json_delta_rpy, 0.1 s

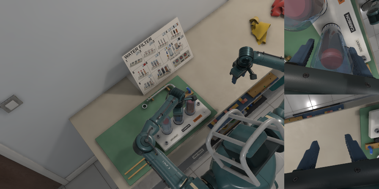R 361 -360 1062, 0 0 -100, 0 100 0, 54. L 452 -22 971, 0 0 -100, -75 66 0, 70. Base. Camera -39 374 2393, 44 -20 -88, -62 -78 -13

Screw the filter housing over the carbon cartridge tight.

{"left": {"rotation": {"roll": 0.0, "pitch": 0.0, "yaw": 11.7}}}
